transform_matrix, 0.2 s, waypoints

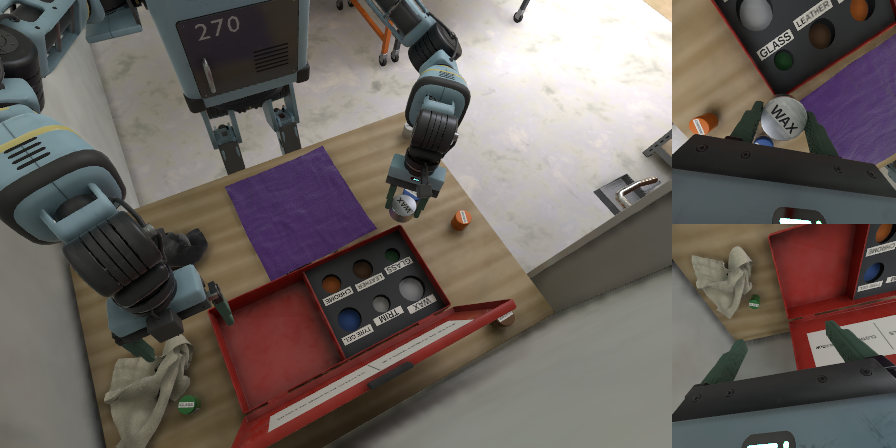R 662 -285 1107, 26 2 -96, -3 100 1, 110. L 540 192 958, 18 -18 -97, -69 -72 0, 57. Base. Camera 837 -153 1690, -39 23 -89, 42 91 5
right matrix: -0.965 -0.026 0.262 0.662 -0.023 1.000 0.016 -0.285 -0.262 0.009 -0.965 1.107; gripper: 0.110
left matrix: 0.699 -0.692 0.181 0.540 -0.669 -0.722 -0.177 0.192 0.253 0.003 -0.967 0.958; gripper: 0.057
base: 0.000 0.000 0.000

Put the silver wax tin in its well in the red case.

right matrix: -0.964 -0.026 0.263 0.662 -0.023 1.000 0.015 -0.286 -0.264 0.008 -0.965 1.106
left matrix: 0.700 -0.691 0.181 0.540 -0.668 -0.723 -0.176 0.192 0.252 0.002 -0.968 0.959; gripper: 0.047
